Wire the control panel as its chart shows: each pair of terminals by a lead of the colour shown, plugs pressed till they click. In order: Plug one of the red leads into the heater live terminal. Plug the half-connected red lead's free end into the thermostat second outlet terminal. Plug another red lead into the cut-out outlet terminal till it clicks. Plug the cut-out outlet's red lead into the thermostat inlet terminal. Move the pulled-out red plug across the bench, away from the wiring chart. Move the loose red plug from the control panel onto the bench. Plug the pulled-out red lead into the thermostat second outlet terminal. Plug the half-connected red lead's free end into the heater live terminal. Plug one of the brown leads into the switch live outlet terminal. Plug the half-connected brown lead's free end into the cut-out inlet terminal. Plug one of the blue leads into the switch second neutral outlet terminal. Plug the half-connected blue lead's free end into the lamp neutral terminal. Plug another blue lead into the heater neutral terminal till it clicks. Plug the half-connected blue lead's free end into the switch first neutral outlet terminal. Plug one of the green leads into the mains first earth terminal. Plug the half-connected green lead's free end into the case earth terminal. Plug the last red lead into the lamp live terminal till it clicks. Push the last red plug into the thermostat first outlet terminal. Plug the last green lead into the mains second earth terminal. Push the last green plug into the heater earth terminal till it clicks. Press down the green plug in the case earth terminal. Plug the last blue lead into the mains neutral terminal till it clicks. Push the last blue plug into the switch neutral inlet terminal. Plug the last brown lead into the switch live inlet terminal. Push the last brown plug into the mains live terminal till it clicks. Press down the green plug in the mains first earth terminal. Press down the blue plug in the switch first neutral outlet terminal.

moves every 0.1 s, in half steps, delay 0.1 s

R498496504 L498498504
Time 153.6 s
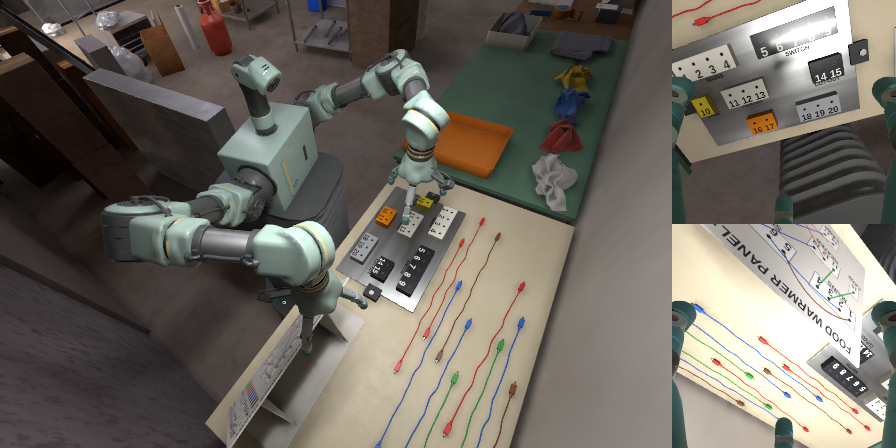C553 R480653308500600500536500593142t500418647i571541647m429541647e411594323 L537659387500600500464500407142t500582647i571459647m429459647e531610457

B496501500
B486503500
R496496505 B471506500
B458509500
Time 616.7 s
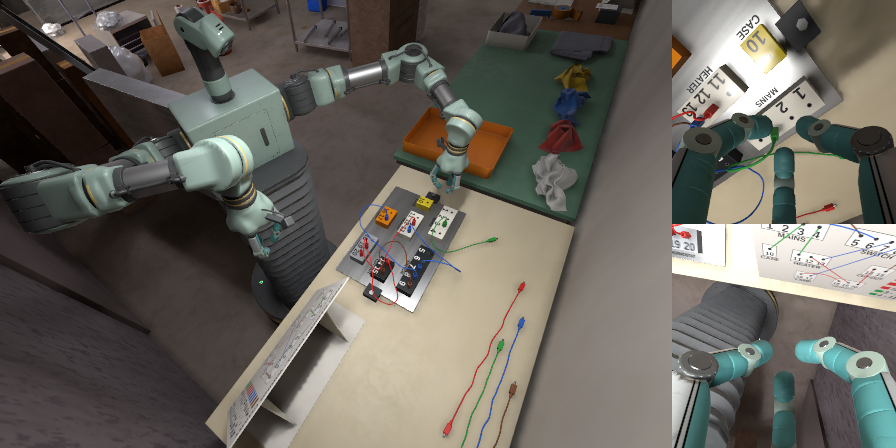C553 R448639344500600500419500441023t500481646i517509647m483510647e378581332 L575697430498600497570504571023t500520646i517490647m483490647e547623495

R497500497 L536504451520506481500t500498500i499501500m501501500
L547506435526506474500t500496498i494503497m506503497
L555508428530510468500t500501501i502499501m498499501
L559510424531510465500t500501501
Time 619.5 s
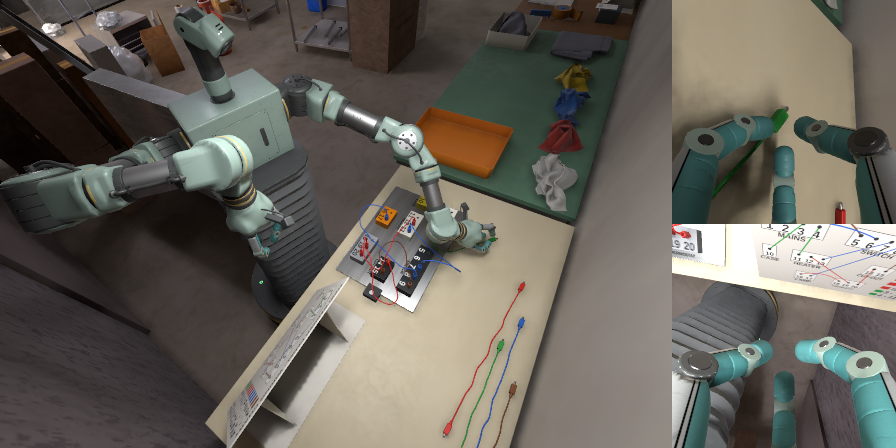C553 R448639344500600500419500441023t500481646i517509647m483510647e378581332 L611731398579558520556418514020t500518647i516491647m484491647e537652433

L523528508
L507518506
hold
hold
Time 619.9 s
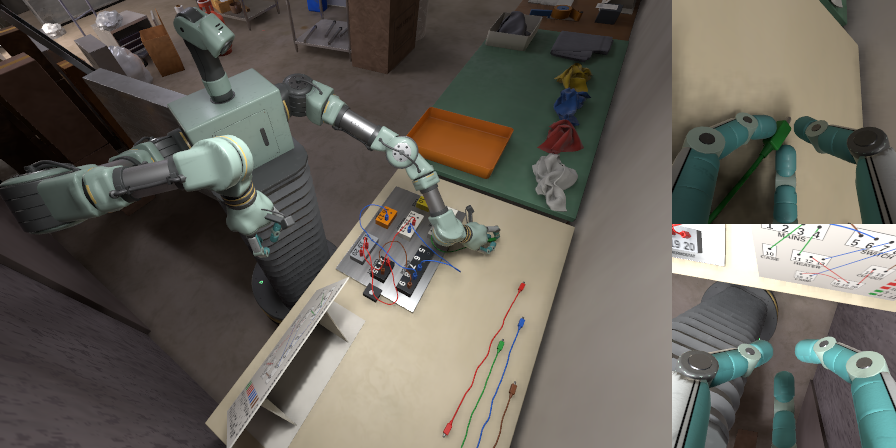C553 R448639344500600500419500441023t500481646i517509647m483510647e378581332 L614735398579557520556418514018t500518647i515494646m485494646e534658432

Li500497501m499497501
Li500496501m499496501
Li500495501m499495501
Lt500497500i485506493m515506493
Li483507491m516506492
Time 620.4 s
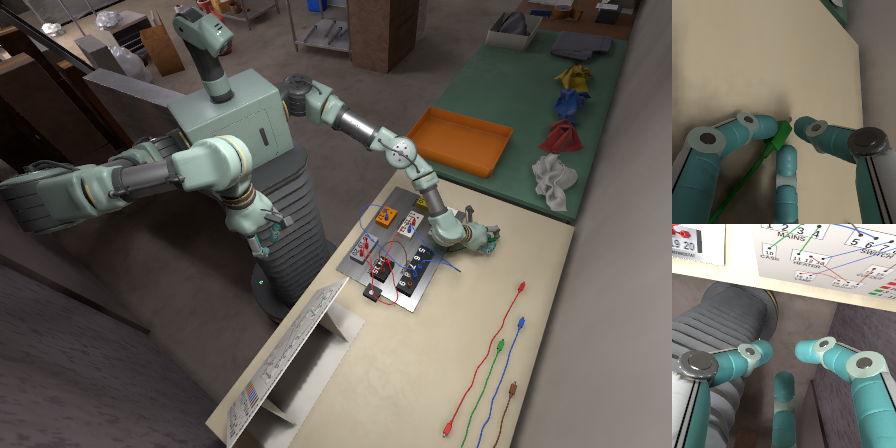C553 R448639343500600500419500441023t500481646i517509647m483510647e378581332 L614735398579557520556418514018t500518647i515494646m485494646e534658432

L497502503i487505493m513505493
Li488501494m512501495
Li488499495m511499495
hold
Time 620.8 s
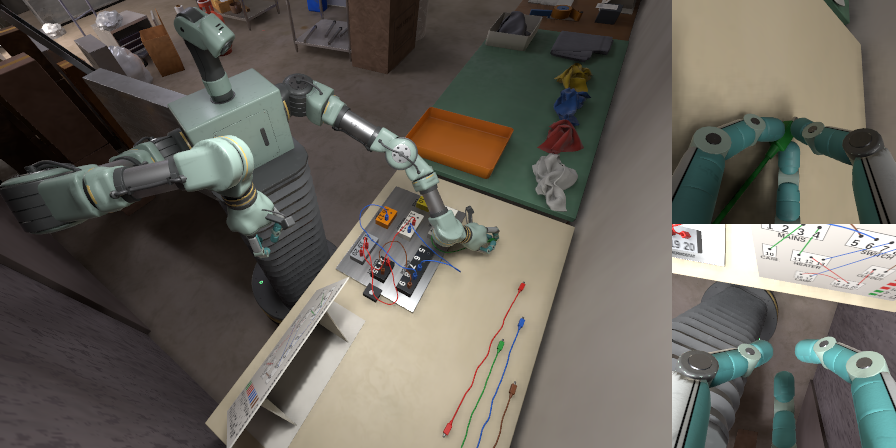C553 R448639343500600500419500441023t500481646i517509647m483510647e378581332 L615736398579558520556418514010t500515647i512498644m489499643e534658432

Lm512499495
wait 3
Li483506490m517505490
hold
Li483505490
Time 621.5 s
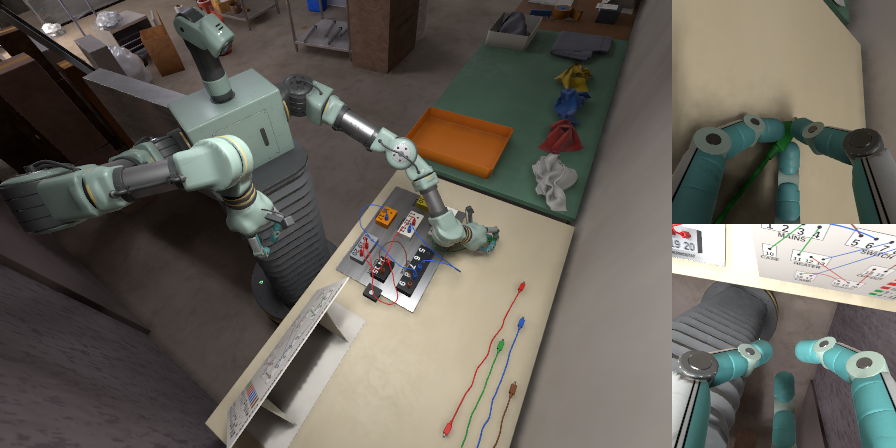C553 R448639344500600500419500441023t500481646i517509647m483510647e378581332 L614736398579558520556418514009t500515647i511500643m489499643e534658432

Li484503491m516503491
hold
Lt500500499
hold
hold
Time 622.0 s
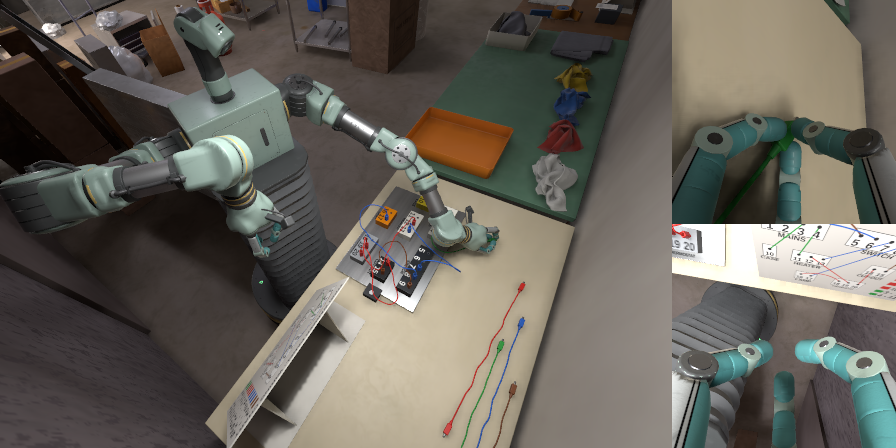C553 R448639344500600500419500441023t500481646i517509647m483510647e378581332 L614736398579558520556418514009t500516647i511500643m489500643e534658432

hold
Lt500499501
Lt500498501
L495494504t500497501
L493494505
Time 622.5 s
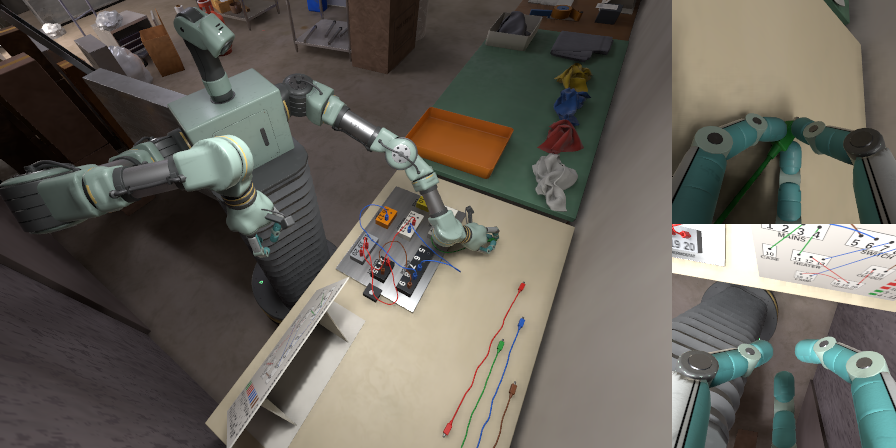C553 R448639344500600500419500441023t500481646i517509647m483510647e378581332 L615736398579558520556418514009t500516647i511500643m489500643e534658432

Lt500498499
Lt500499498
hold
hold
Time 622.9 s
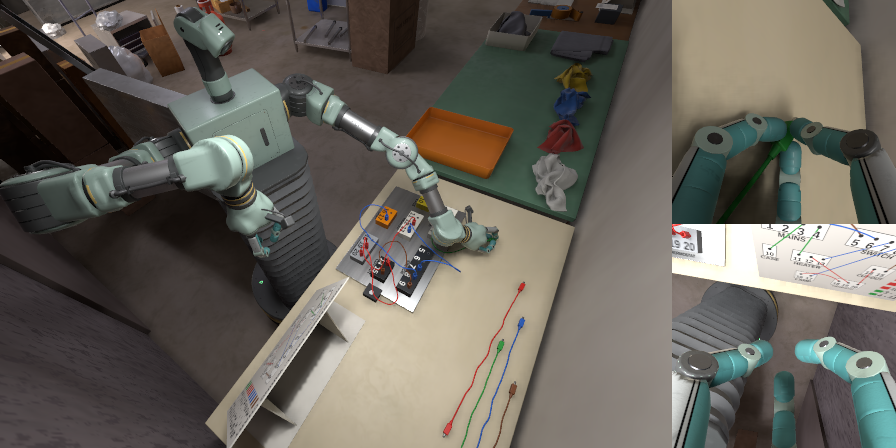C553 R448639344500600500419500441023t500481646i517509647m483510647e378581332 L614736399579558520556418514009t500515647i511500643m489500643e534658432

hold
L497478503498498501500t500501500
L497460503498496505500
L494434507495492515500
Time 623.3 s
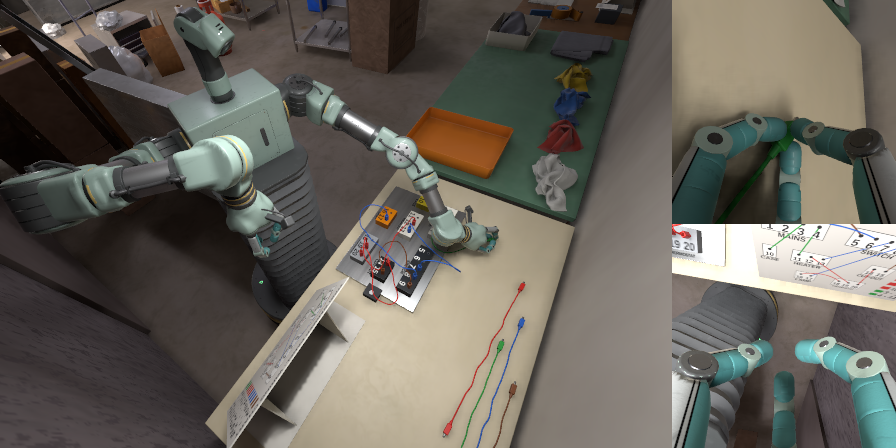C553 R448639344500600500419500441023t500481646i517509647m483510647e378581332 L614735399579558520556418514009t500515646i511500643m489500643e534658432

L489416509491488525500e536414524
L485404515489482535500t500498500
L481400517486480540500
L476402521485478543500
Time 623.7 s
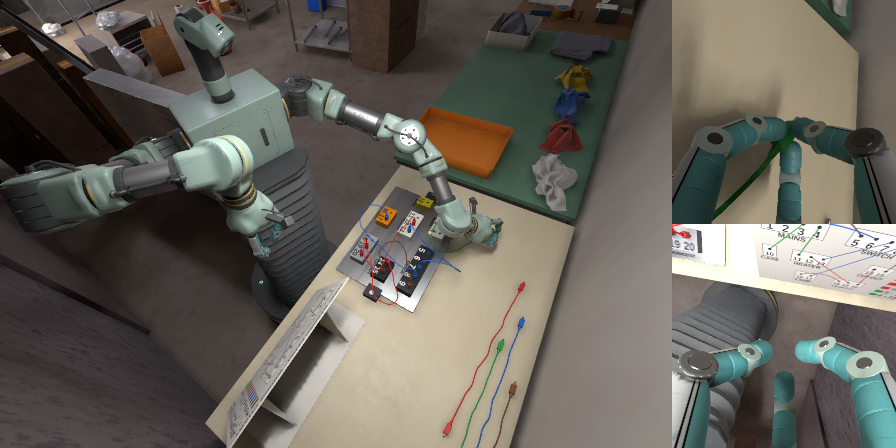C553 R448639344500600500419500441023t500481646i517509647m483510647e378581332 L613725400571566522563425520010t500516647i511500643m489500643e540645437

L474402521483478542500
L470406527481478543500
L467414531482480540500
L471438525486486530500
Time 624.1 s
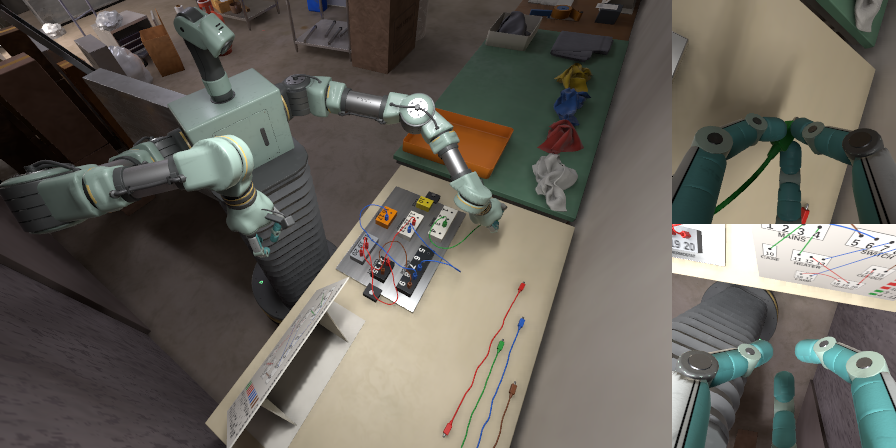C553 R448639344500600500419500441023t500481646i517509647m483510647e378581332 L609711403552582523575443534009t500515647i511500643m489500643e545632445

hold
hold
hold
hold
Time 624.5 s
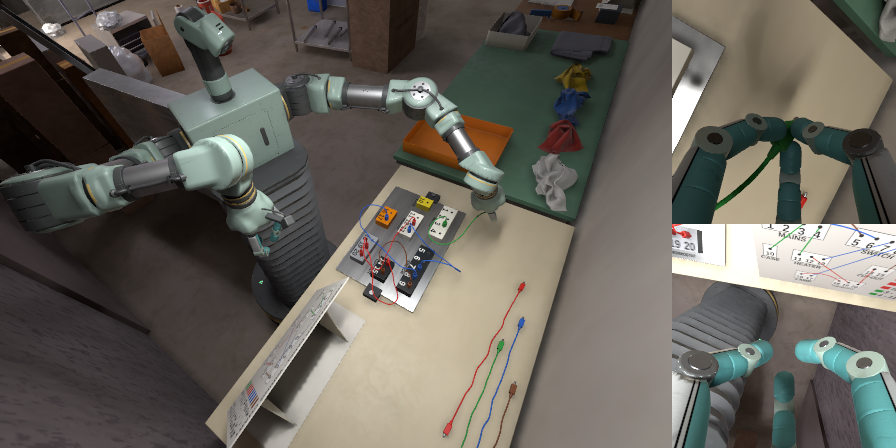C553 R448639344500600500419500441023t500481646i517509647m483510647e378581332 L606704406539590520579456542009t500515647i511500643m489500643e547626450

hold
hold
L480478519494492511500
L461464538486486523500
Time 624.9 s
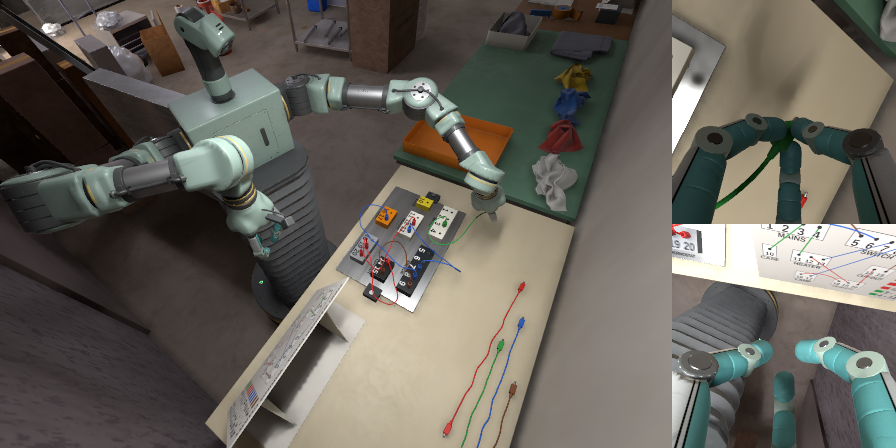C553 R448639344500600500419500441023t500481646i517509647m483510647e378581332 L606704406539590521579456542009t500515647i511500643m489500643e547626450

L446454553480480534500
L436460561477478538500
L431470563475478539500
L429478564474478537500
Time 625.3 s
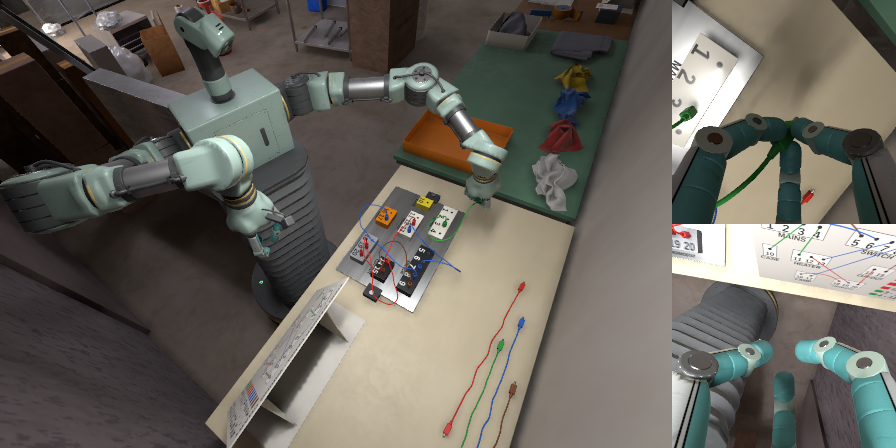C553 R448639344500600500419500441023t500481646i517509647m483510647e378581332 L596698415519597512580477556009t500515647i511500643m489500643e549621466

L427486565472478537500
L428490567471478536500
L426496567471478536500
L426498567471478534500
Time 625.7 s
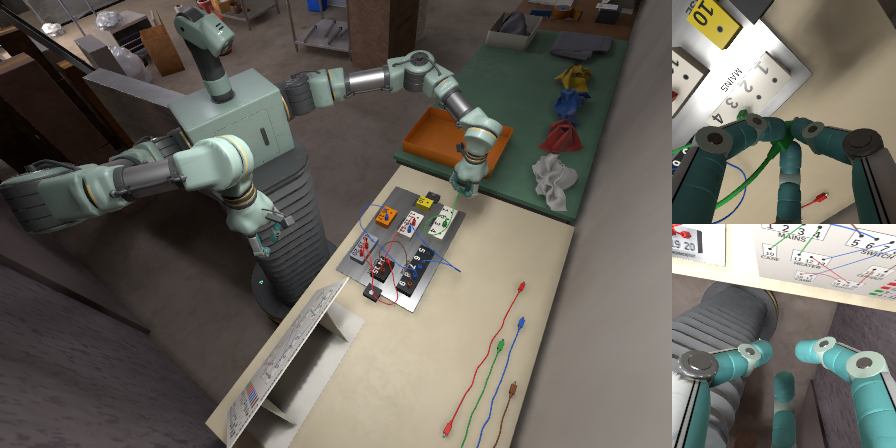C553 R448639344500600500419500441023t500481646i517509647m483510647e378581332 L586697423501600500576499565009t500515647i511500643m489500643e549622480

L426504567468478533500
L428510567468478533500
L432520565465478532500
L436534561465478530500
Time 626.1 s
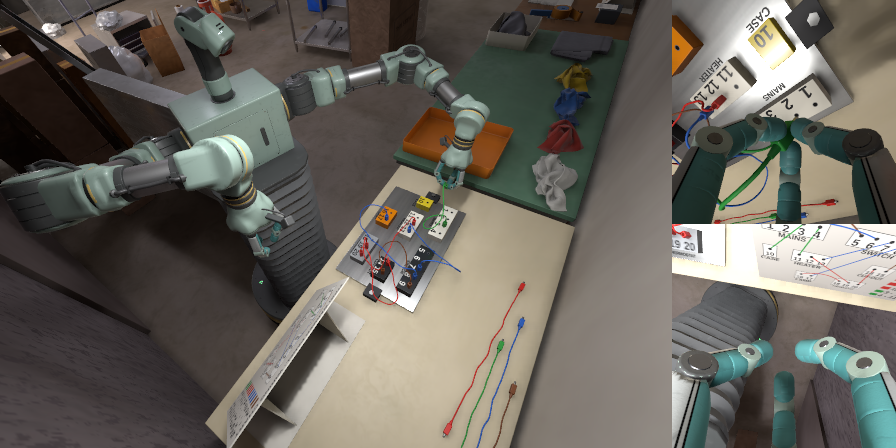C553 R448639344500600500419500441023t500481646i517509647m483510647e378581332 L575698433485597483566523572009t500515647i511500643m489500643e546626499

L447554550464478528500
L461570536468480526500
L477578523475484519500
L489578511483490511500
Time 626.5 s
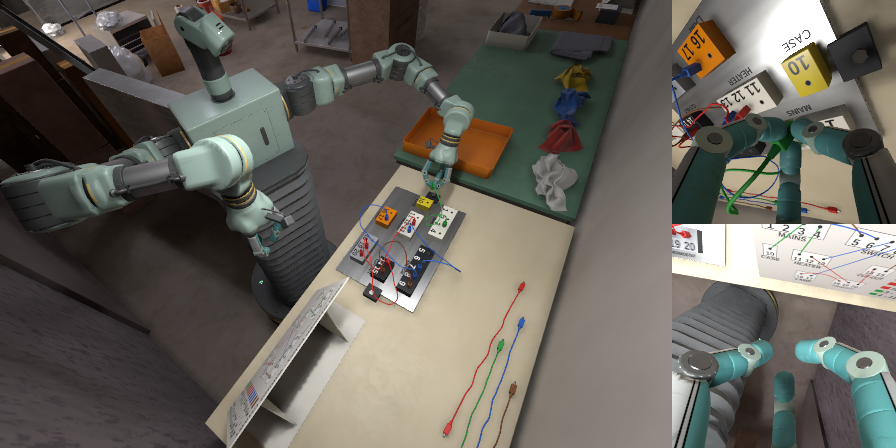C553 R448639344500600500419500441023t500481646i517509647m483510647e378581332 L567706440473589463552546572009t500515647i511500643m489500643e540630513

L496566506
L496550502496498502500
L499528503
L496512502
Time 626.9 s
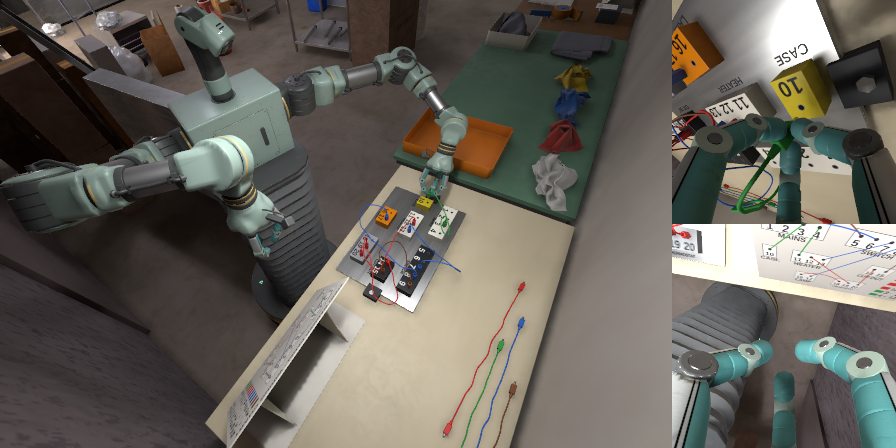C553 R448639343500600500419500441023t500481646i517509647m483510647e378581331 L566718441471586457548551571009t500515647i511500643m489500643e541634512

L496502502
hold
hold
hold
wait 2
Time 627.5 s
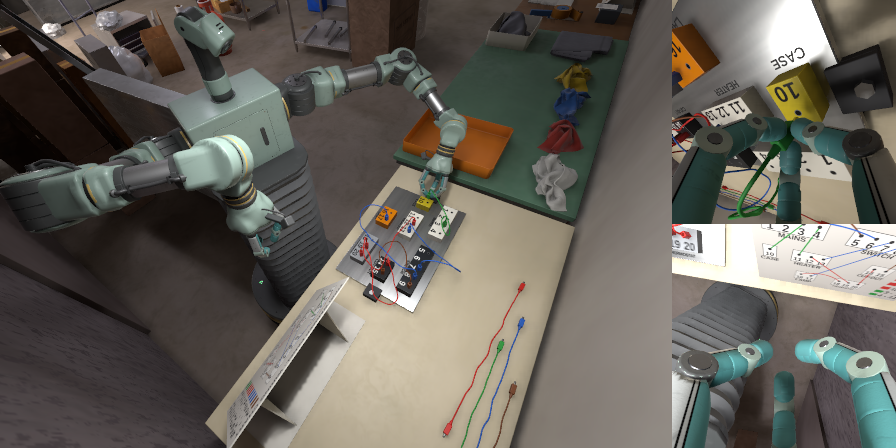C553 R448639344500600500419500441023t500481646i517509647m483510647e378581332 L566718441471586457548551571009t500515647i511500643m489500643e541634512

L499498498
hold
hold
L497496499
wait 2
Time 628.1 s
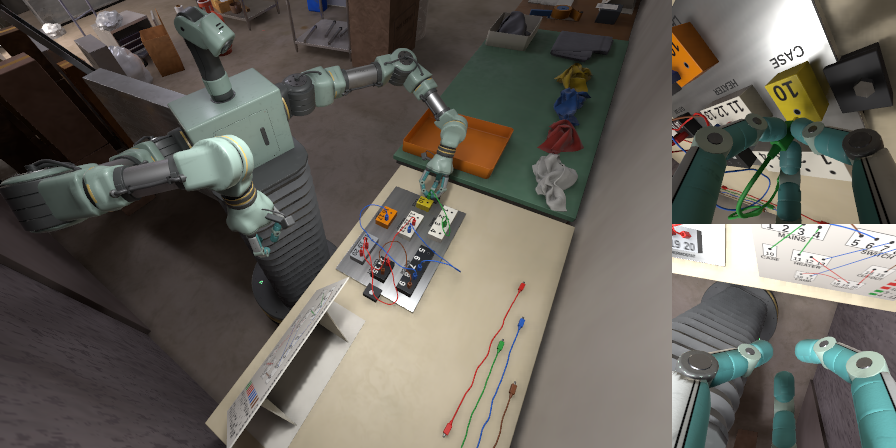C553 R448639344500600500419500441023t500481646i517509647m483510647e378581332 L566719440471586457548551571009t500515647i511500643m489500643e541634511

L495500498494500502500
L495506498489500505500
L495510498486500508500
L496510500485500506500
L497506499
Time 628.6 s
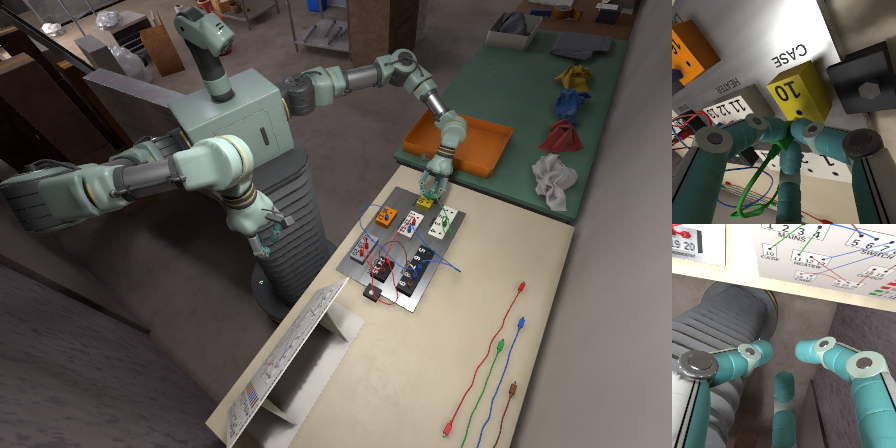C553 R448639344500600500419500441023t500481646i517509647m483510647e378581332 L566720440470583454547555569009t500515647i511500643m489500643e541635511

L498504501
L498502501498500501500
L496504502
L496506500
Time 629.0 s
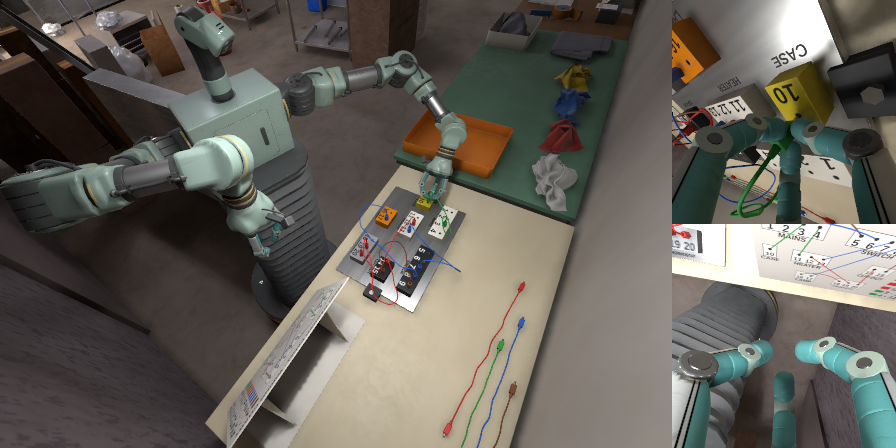C553 R448639344500600500419500441023t500481646i517509647m483510647e378581332 L566721440468581450546559567009t500515647i511500643m489500643e541635511

L496506500
L497508499t500500499
L498508501
L498508501t500501499
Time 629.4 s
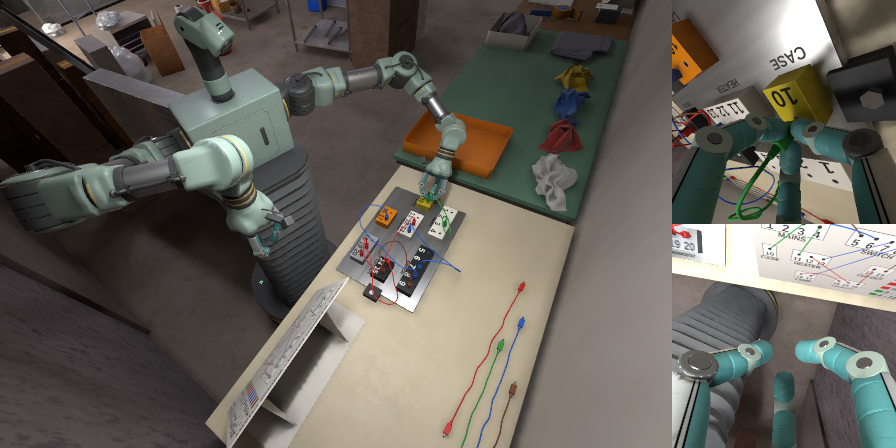C553 R448639344500600500419500441023t500481646i517509647m483510647e378581332 L566722440468580450545559567009t500515646i511500643m489500643e541636510

hold
Lt500500501
hold
hold
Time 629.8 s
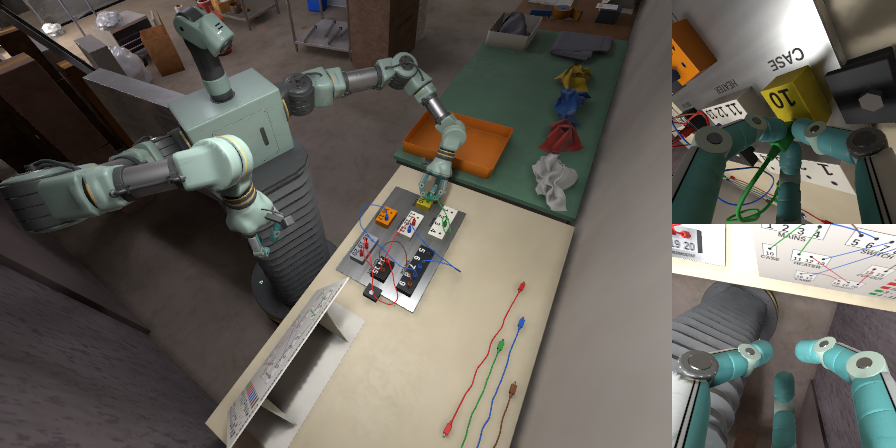C553 R448639344500600500419500441023t500481646i517509647m483510647e378581332 L566723440468580450545560566009t500516646i511500643m489500642e542636509

hold
L496506500
L496510500
L494512500
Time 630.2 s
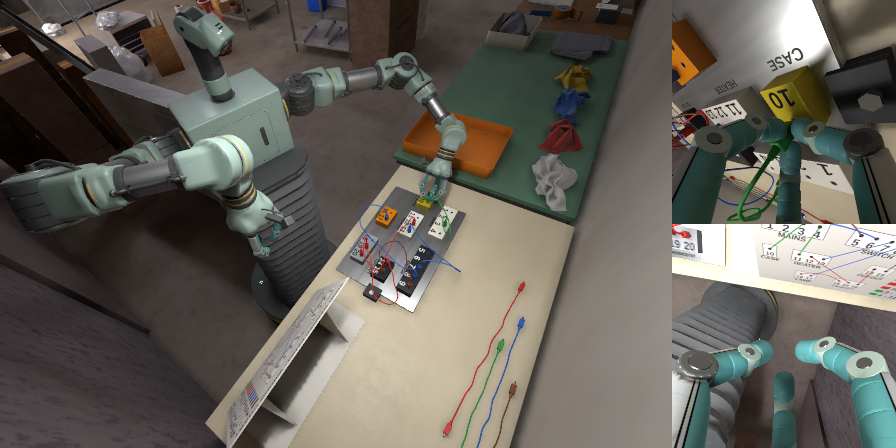C553 R448639344500600500419500441023t500481646i517509647m483510647e378581332 L566723440468580450545560566009t500516647i511500643m489500642e542636509

L494514502
Le504500490
L496514502t500499499
hold
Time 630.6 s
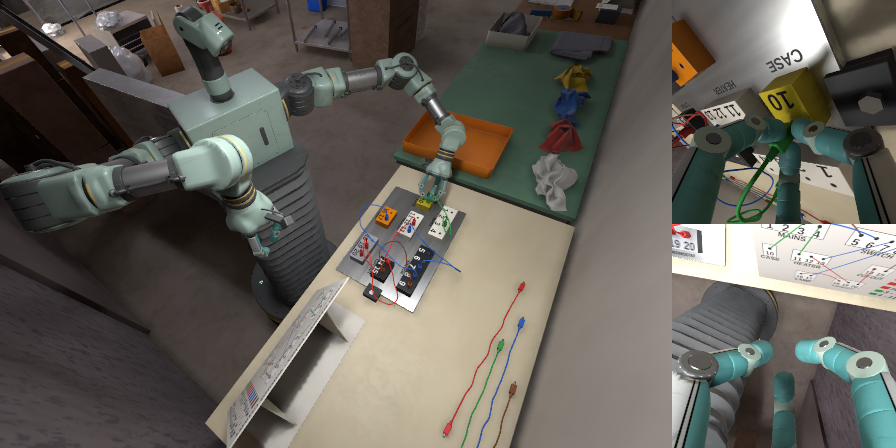C553 R448639344500600500419500441023t500481646i517509647m483510647e379581332 L566723440468580450545560566009t500515647i511499643m489499642e542636509

hold
hold
hold
hold
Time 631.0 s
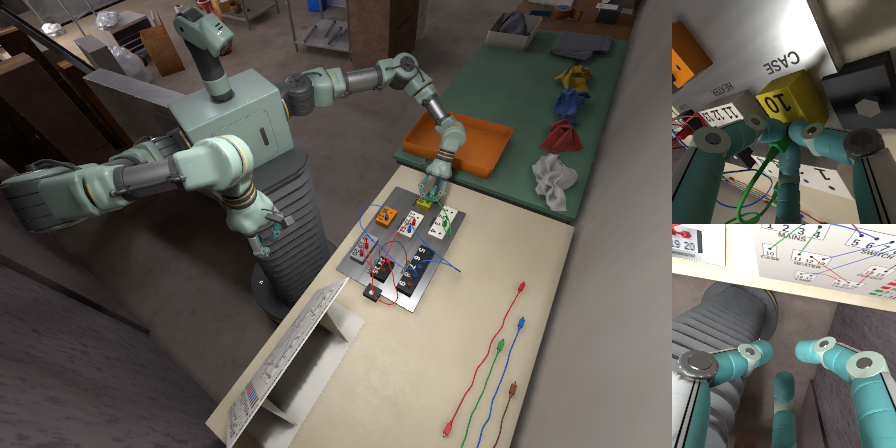C553 R448639344500600500419500441023t500481646i517509647m483510647e379581332 L566724440468580450545559566008t500513645i511499643m489499642e542636508

L494502500i492502496m508502496
L496496500t500499500i499500500m501500500
L499484507t500502500i501499500m499499500
L503470514500502500500i501499500m499499500
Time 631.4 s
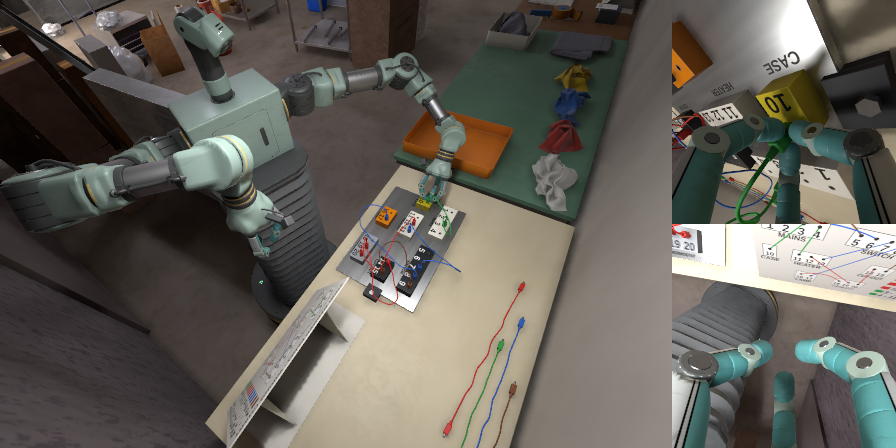C553 R448639344500600500419500441023t500481646i517509647m483510647e378581332 L566724440468581450545559567010t500514645i512498643m487498643e542636509

L507450517500508500500t500502500
L507436517500518500500
L505438511501532497500t500502500i500499500m500499500
L502450506503542497500t500503501i502496502m499496502
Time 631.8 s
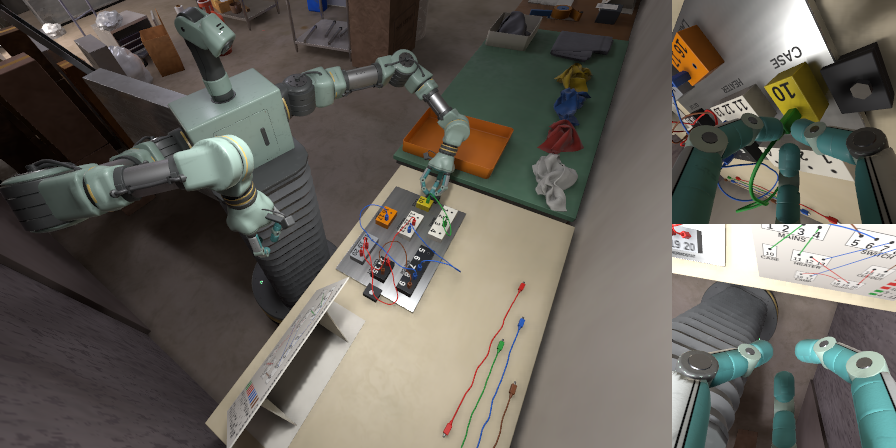C553 R448639344500600500419500441023t500481646i517509647m483510647e378581332 L567716442464581453551559563012t500516645i513497643m487498643e541634511

L502464499503550497500i503495503m497495503
L501472497504552498500t500502501i503495503m497495503
L501476497504552498500i502496502m497496502
L499476498503552497500
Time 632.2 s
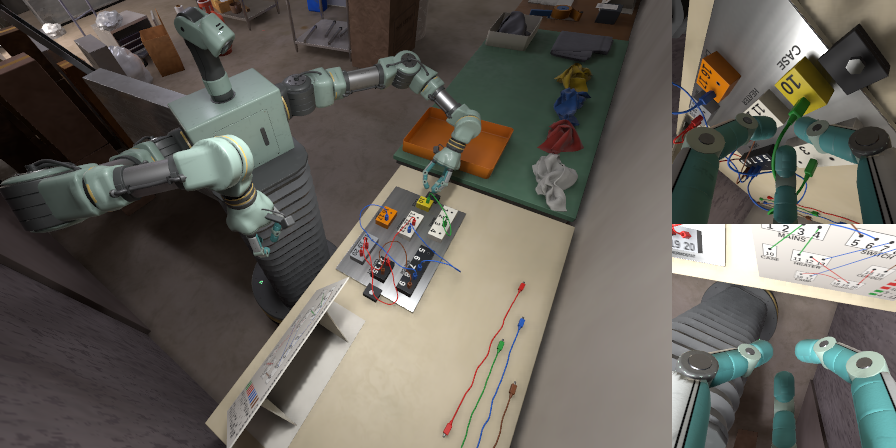C553 R448639343500600500419500441023t500481646i517509647m483510647e378581332 L568711443454582465567557548020t500518646i516492646m484492646e544633504

L497476497503554497500t500501500i501498500
L497476497501554497500i501499500
L494476496501554497500
L493476494500552496500e516480439
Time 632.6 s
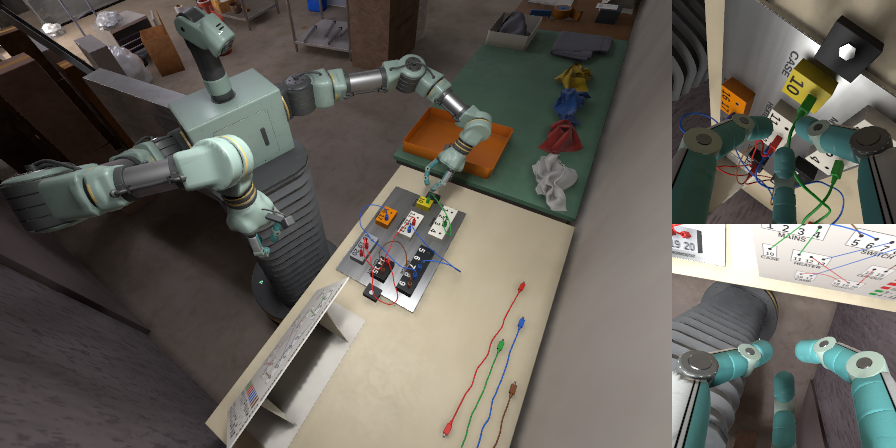C553 R448639344500600500419500441023t500481646i517509647m483510647e378581332 L568709443448583478577556530022t500519646i516490646m483491646e546633497

L492474492502552495500e511482443
L492474490502552495500e511478443
L490474491502554495500
L487474490500554496500
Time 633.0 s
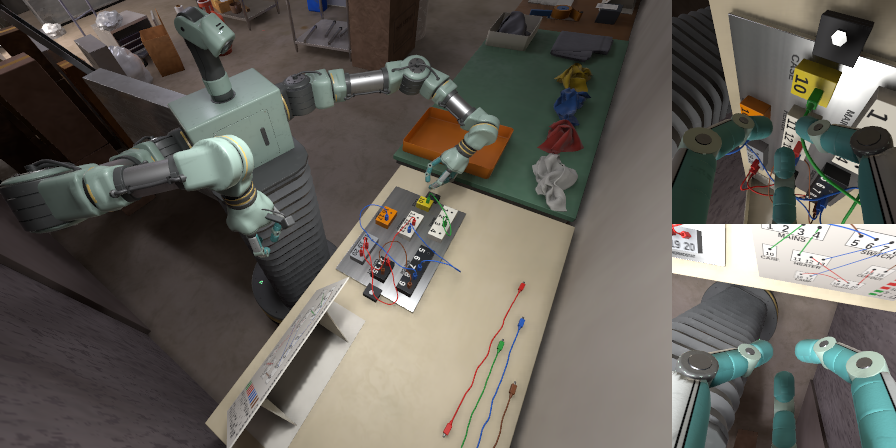C553 R448639344500600500419500441023t500481646i517509647m483510647e378581332 L567705442447584494584554507022t500519646i517490646m483491646e548630490

L486472488500554494500
L486472486500554494500
L484472487500552494500
L483472485500552494500
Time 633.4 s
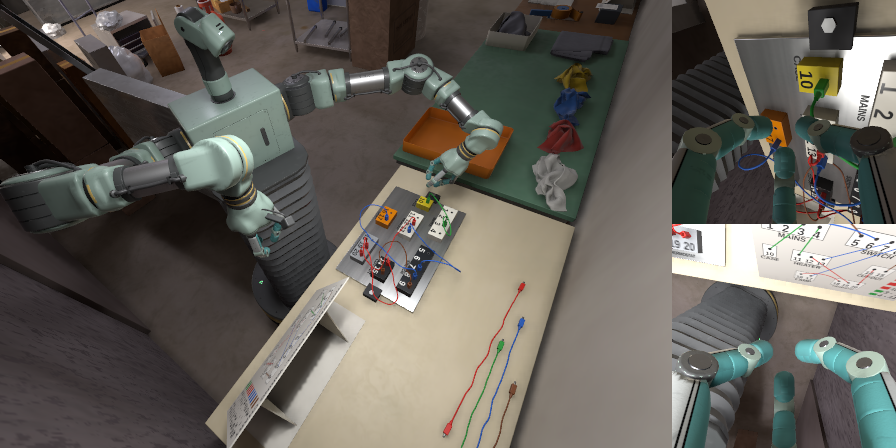C553 R448639344500600500419500441023t500481646i517509647m483510647e378581332 L566702440450586509584551482022t500519646i517490646m483491646e549626484

L481470486498552494500
L481470484498554494500
L478468483498554494500e500484478
L477468481497552493500
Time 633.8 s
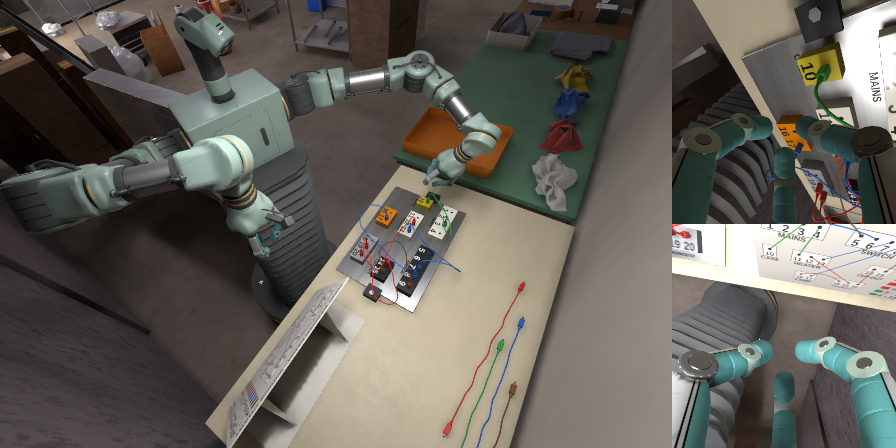C553 R448639344500600500419500441023t500481646i517509647m483510647e378581332 L564698439457588522577548458022t500519646i517490646m483491646e549622480

L475468480495552493500
L475468480495552493500
L474466478493552494500
L471466477493552494500
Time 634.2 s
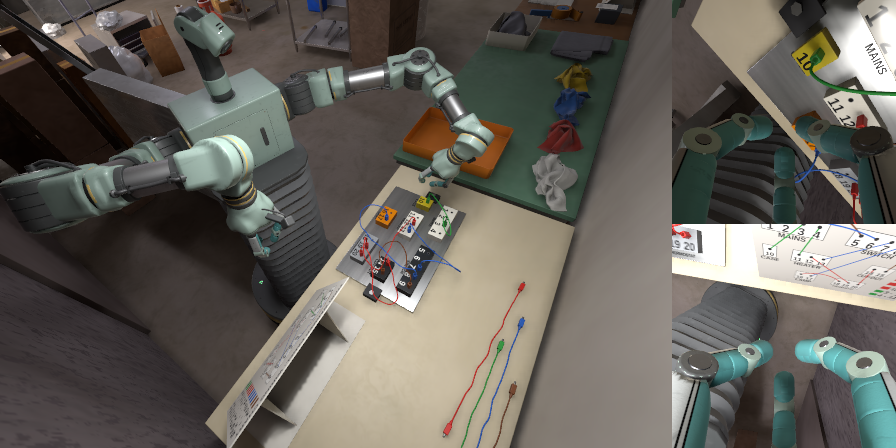C553 R448639344500600500419500441023t500481646i517509647m483510647e378581332 L560693435469590531561544434022t500519646i517490646m483491646e549618478

L470464475493552494500
L468464474491552495500
L465460473491552495500
L465460473490552496500
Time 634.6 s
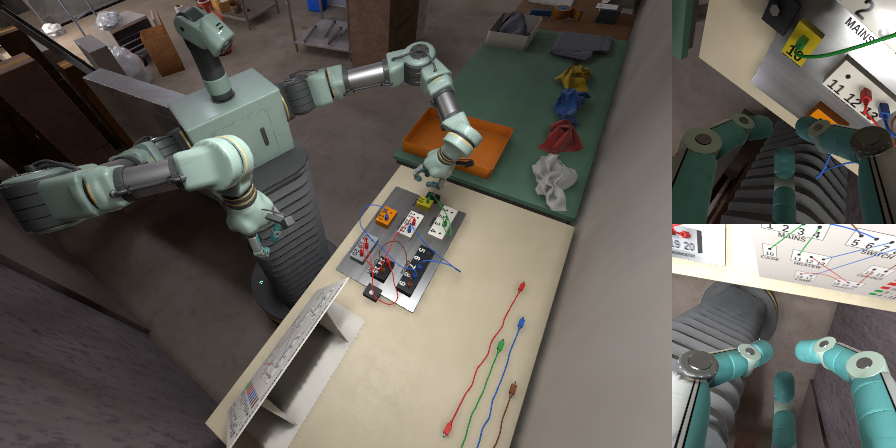C553 R448639344500600500419500441023t500481646i517509647m483510647e378581332 L556687431482592534541539417022t500519646i517490646m483491646e548614477

L462458470490552496500
L461456469488550496500
L458452467486550497500
L458450466486550497500
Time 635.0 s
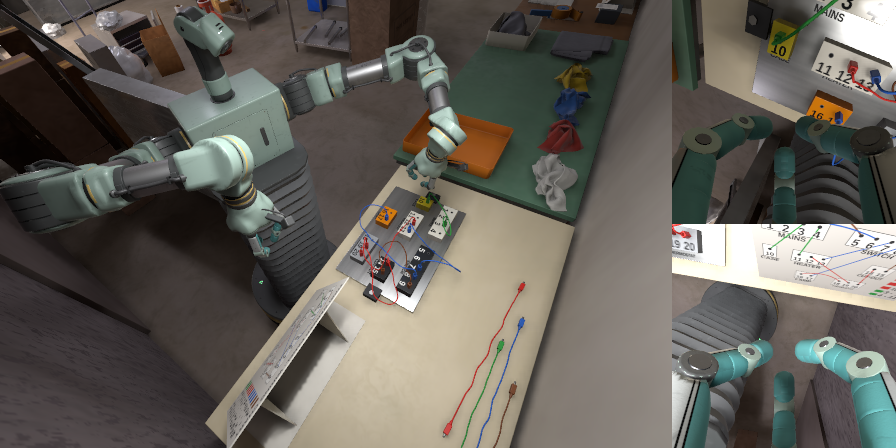C553 R448639344500600500419500441023t500481646i517509647m483510647e378581332 L551681426493595532517533407022t500519646i517490646m483491646e547609476

L454446463484550498500
L453444459485550500500
L450440458483550501500
L447438455482550503500
